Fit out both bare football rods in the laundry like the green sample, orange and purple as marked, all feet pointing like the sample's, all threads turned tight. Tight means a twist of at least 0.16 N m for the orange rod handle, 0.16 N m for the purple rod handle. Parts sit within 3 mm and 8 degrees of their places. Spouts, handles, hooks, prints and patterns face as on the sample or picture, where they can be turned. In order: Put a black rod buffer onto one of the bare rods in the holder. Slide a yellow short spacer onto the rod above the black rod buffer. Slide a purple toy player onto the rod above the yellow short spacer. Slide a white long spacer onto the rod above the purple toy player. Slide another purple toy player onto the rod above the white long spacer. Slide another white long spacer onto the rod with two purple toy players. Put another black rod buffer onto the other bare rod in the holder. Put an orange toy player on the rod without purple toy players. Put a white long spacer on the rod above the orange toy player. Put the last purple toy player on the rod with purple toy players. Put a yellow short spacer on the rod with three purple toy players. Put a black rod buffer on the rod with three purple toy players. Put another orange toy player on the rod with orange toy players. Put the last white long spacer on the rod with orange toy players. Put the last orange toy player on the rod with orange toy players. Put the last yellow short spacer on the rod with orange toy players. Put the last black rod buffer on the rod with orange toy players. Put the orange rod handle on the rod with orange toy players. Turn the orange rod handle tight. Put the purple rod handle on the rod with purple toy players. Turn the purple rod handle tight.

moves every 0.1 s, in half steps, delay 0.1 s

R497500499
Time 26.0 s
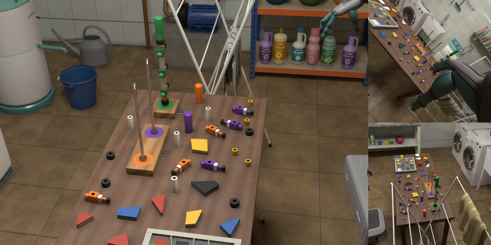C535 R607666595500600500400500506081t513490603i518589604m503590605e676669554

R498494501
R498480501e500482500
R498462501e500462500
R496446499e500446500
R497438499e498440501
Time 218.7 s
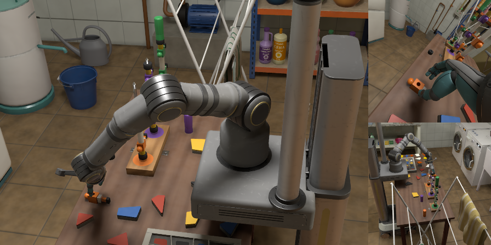C535 R423749527478597507530500595037t513515604i520564605m506565606e481648487

hold
hold
R487518506499502498500
R478538509499504498500
R476548510
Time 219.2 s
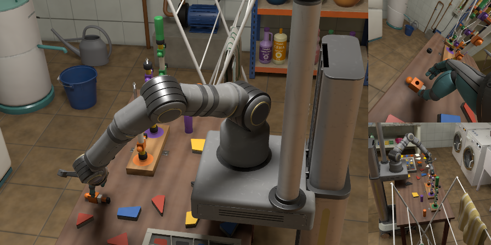C535 R422751527479597507531500595037t513515604i520564605m506565606e479651488

R485540507498500501500
R495524504498498501500
hold
hold
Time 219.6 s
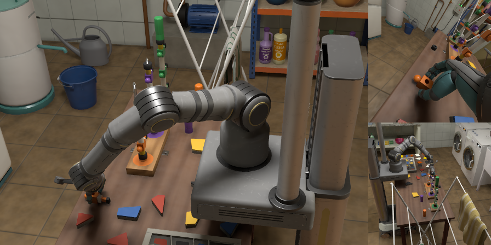C535 R420758528479598507531500595037t513515604i520564605m506565606e476656488

hold
Rt500502501i500497500m500496500
R500498500500502500500t500508501i500491500m500491500
Rt500512500i500488500m500487500
Rt500512500i500487500m500487500
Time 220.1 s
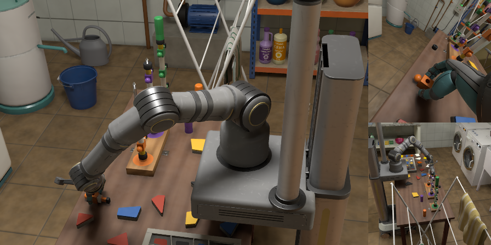C535 R420758528479598507532500595028t513518605i520559606m506559606e476656488

Rt500503499i500498499m500498499
Rt501508498i499498499m500497498
Rt502515494i499495497m499495496
R499496503t502518494i499492497m499492496
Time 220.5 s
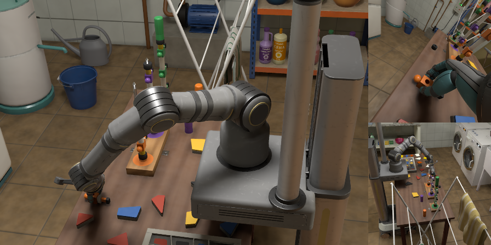C535 R420758528479598507532500595018t513523605i520554605m506554605e476656488

R499476509500496500500
R497452518500492500500i498491498m500491497
R493424538499482498500
R489404558499472498500
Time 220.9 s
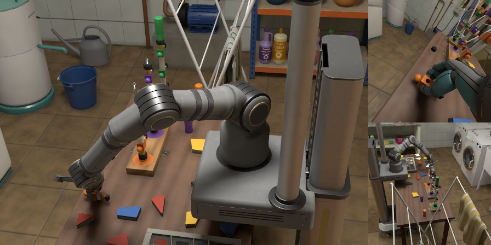C535 R419753530479598506529500596017t513525604i520554605m505554605e478650489

R485394576499464498500
R485394583499458498500
R484396587499456496500
R485396589501456496500
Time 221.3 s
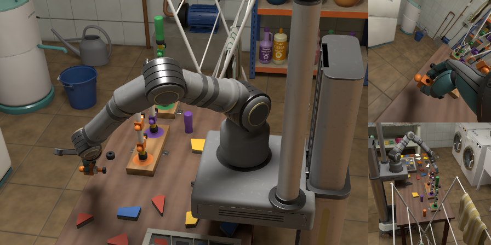C535 R417735542479598501507500600017t513524604i519554605m506553605e483635498

R485396589501456497500
R486394587501456497500
R488390580501458497500
R491386575501460497500
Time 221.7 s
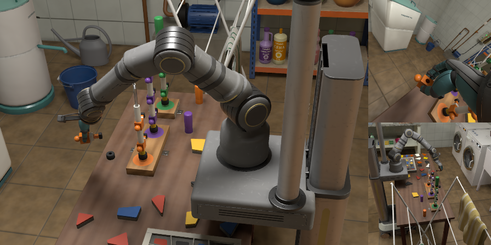C535 R414716557482598496480500598017t513524604i519554605m506553605e491624511

R492382566499462498500
R495378561499464498500
R498374553500466500500
R502372544502466499500t500517495m499492497
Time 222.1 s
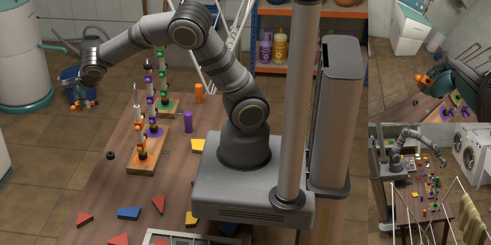C535 R413695569485598492458501591017t513524604i519554605m506553605e501617522

R504374537500464500500
R504382532500460500500
R504408530498456501500
R504438526498454501500
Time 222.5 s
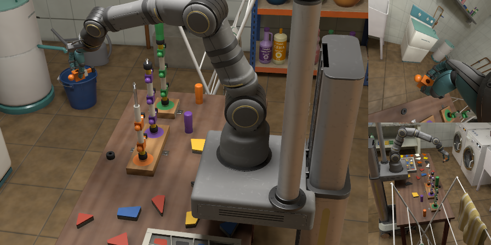C535 R413676575486598489442501581017t512524604i519554605m505554605e506615526

R506470523499454503500
R511492520499454503500
R521508514499452503500
R538518507496452501500
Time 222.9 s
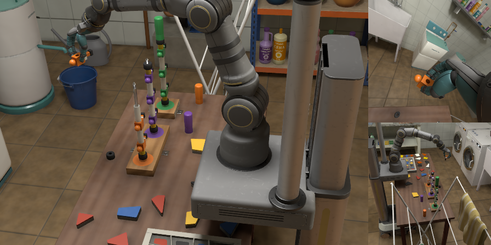C535 R415668579489598485421500562017t512525604i519554605m505554605e508615530

R563522494496454501500
R587522482496456501500
R608518469498462501500
R617512460498468501500
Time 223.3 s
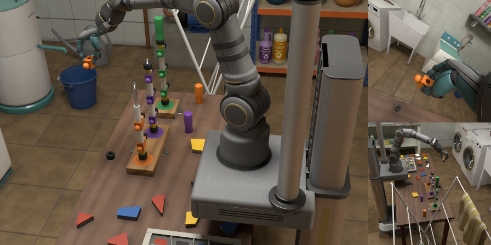C535 R427672577493598480406500535017t512525604i519554605m505554605e517612531

R619506457498476501500
R612502457497484499500
R591500464497490499500
R567500474
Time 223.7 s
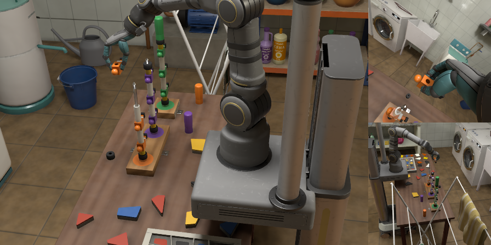C535 R447673570495598478402499522017t512525604i519553605m505554605e530610522

R537500486499496498500
hold
hold
hold
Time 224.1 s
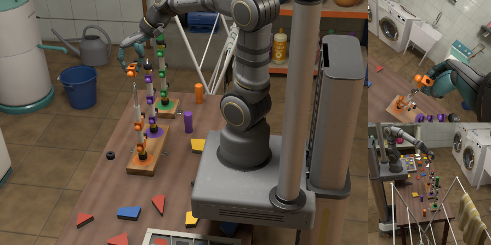C535 R454673567496597478402500519017t512525604i519553605m505554605e533610519

R498500501499500498500
hold
R498508501
R498524501
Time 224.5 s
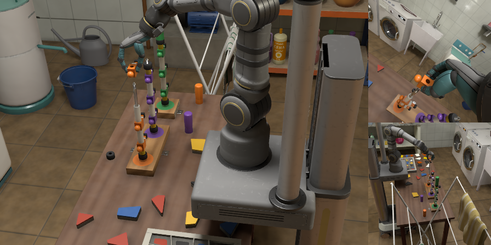C535 R454673567496597478402501519017t512525604i519553605m505554605e533610519

R498536501
R497538499
R498534501
R498532501500502500500
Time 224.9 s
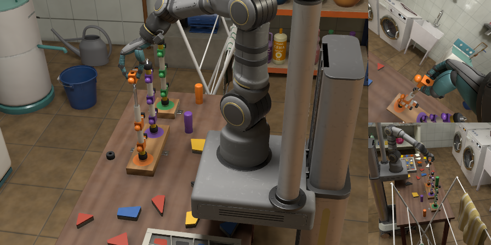C535 R454679567496597478402501519017t512525604i519553605m505554605e532610520

R498536501
R498546501496500501500
R499546503489500504500
R500536506478500505500
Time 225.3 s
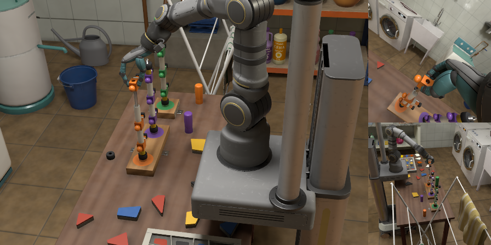C535 R454687567496597475402500520017t511524604i519553605m505553605e529610523

R500536506477500506500
R499550504484500503500t503517494i500492497
R499560503492500501500
R498554501
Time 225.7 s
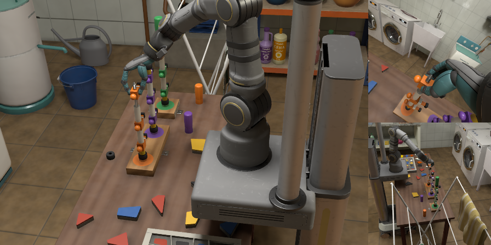C535 R454695567493593465402500520017t512524604i520553605m505553605e523611528

R500538500
hold
hold
hold
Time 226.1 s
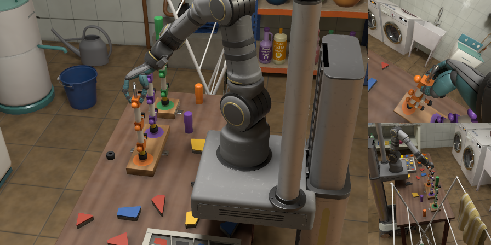C535 R454699567494593465402501520016t512524604i520553605m505553605e521612530

hold
R498502501t501509498i499496499m500496499
Rt500499500i500499500m500499500
Ri500501500m500501500
Rt500499500i500502500m500502500
Rt500499500i500503500m500503500
